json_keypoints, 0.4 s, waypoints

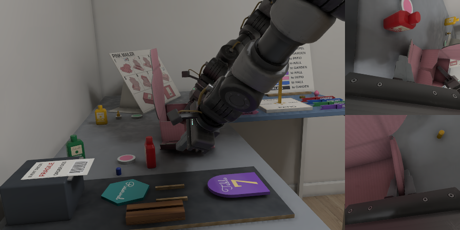R 563 -137 27, 60 13 -79, 22 -98 1, 10. L 477 232 44, 59 -44 -67, 18 -74 64, 0. Base. Camera 298 918 305, 27 -93 -25, -96 -27 -5
{"right": {"points": [490.7, -153.1, 121.7, 559.6, -122.9, 27.0, 566.1, -151.8, 27.2]}, "left": {"points": [406.0, 285.1, 124.6, 478.8, 224.4, 50.3, 475.3, 239.3, 37.4]}, "base": [0.0, 0.0, 0.000]}

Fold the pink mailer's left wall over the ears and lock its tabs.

{"right": {"points": [486.7, -155.0, 110.3, 558.6, -123.5, 18.4, 565.1, -151.1, 18.4]}, "left": {"points": [400.7, 253.3, 160.7, 487.5, 186.6, 102.8, 476.6, 233.3, 65.0]}}
